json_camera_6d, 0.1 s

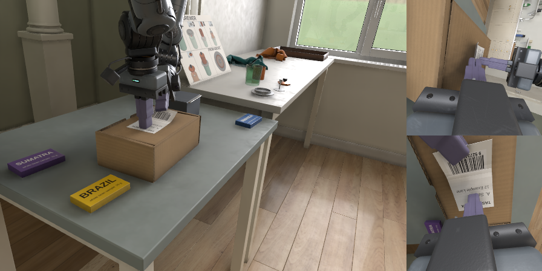R -135 -32 705, -4 88 48, 91 22 -34, 0. L -108 -70 778, 4 75 -66, -12 -65 -75, 0. Base. Camera 357, 8 -92 -39
{"right": {"position": [-0.135, -0.032, 0.705], "rotation": [0.408, -0.424, 0.809, 0.912, 0.224, -0.343], "gripper": 0.000}, "left": {"position": [-0.108, -0.070, 0.778], "rotation": [0.992, -0.108, -0.069, -0.123, -0.653, -0.747], "gripper": 0.000}, "base": [0.000, 0.000, 0.000]}

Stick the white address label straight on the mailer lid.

{"right": {"position": [-0.135, -0.027, 0.706], "rotation": [0.408, -0.426, 0.808, 0.912, 0.225, -0.343], "gripper": 0.000}, "left": {"position": [-0.108, -0.070, 0.778], "rotation": [0.992, -0.108, -0.069, -0.123, -0.654, -0.746], "gripper": 0.001}, "base": [0.000, 0.000, 0.000]}
